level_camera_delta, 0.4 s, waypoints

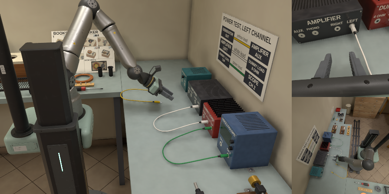R 125 604 1152, 81 59 -1, -2 0 -100, 37. Camera 681, 0 47 88, 100 0 0

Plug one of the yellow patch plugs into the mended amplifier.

R405516567500520502503
